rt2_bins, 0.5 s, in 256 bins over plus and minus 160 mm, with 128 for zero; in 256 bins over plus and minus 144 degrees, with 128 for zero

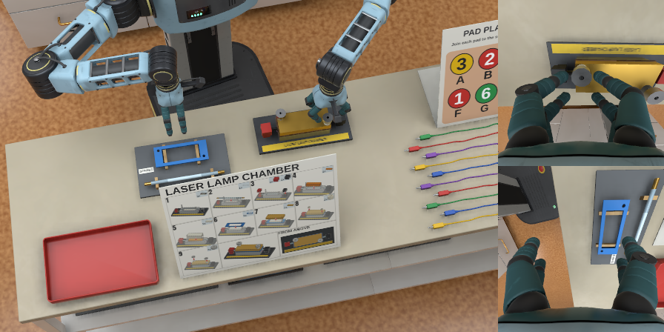R 348 -196 935, 1 0 -100, 98 -21 1, 112, tips 19 -66 131, 19 66 131, -19 66 131, -19 -66 131. L 486 183 893, 0 0 -100, -20 -98 0, 34, tips 19 25 131, 19 -25 131, -19 -25 131, -19 25 131. Base. Camera 1239 -310 2625, -36 13 -92, 36 93 -1

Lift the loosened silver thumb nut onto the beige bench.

0 128 128 128 128 128 128 0 128 128 128 128 128 128 128 128 128 128 128 128 127 128 129 128 128 129 204 128 124 128 128 134 128 128 133 129 128 123 129 128 128 128
